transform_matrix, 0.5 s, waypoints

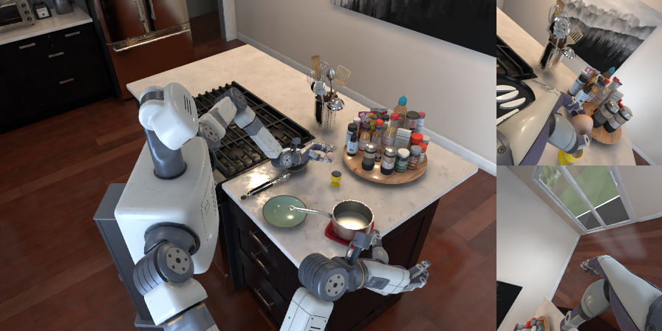R 569 -151 499, 44 86 -26, 81 -50 -29, 96, tips 15 -12 123, 21 106 124, 4 106 125, -13 107 122, -28 104 102. L 512 624 139, 94 -10 -32, -10 -99 1, 36, tips 16 -19 125, 24 -68 126, 6 -73 125, -10 -42 58, -22 -41 53. Base. Camera 323 -692 1192, -9 76 -64, 100 7 -6
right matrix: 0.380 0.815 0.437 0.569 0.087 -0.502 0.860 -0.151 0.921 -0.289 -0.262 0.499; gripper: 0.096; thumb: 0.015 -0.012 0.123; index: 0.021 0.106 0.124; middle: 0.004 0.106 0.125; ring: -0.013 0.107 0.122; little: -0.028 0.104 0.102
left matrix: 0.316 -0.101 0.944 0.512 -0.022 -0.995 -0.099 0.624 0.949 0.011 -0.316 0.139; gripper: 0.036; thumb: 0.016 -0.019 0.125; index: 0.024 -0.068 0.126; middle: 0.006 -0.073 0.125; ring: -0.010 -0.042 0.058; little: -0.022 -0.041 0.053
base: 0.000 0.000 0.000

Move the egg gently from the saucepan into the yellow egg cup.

right matrix: 0.380 0.815 0.438 0.570 0.087 -0.503 0.860 -0.151 0.921 -0.289 -0.262 0.499
left matrix: 0.237 -0.252 0.938 0.503 -0.225 -0.954 -0.199 0.648 0.945 -0.164 -0.282 0.123; gripper: 0.021; thumb: 0.016 -0.029 0.124; index: 0.023 -0.063 0.125; middle: 0.006 -0.070 0.125; ring: -0.010 -0.043 0.057; little: -0.022 -0.042 0.052
